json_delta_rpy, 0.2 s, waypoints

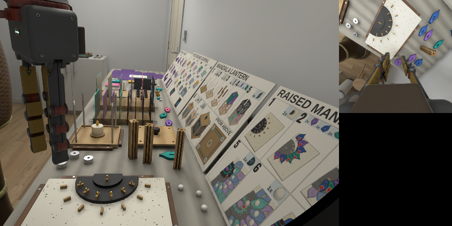R 690 -294 195, -1 0 -100, 85 -52 -1, 36. Base. Camera 906 -537 359, -18 92 -34, 97 22 9

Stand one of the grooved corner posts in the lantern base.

{"arm": {"position": {"x": -1.7, "y": 3.6, "z": 2.3}, "rotation": {"roll": -0.2, "pitch": -0.1, "yaw": 0.0}}, "base": {"forward": 9.1, "left": -12.3, "turn_left": 0.0}}
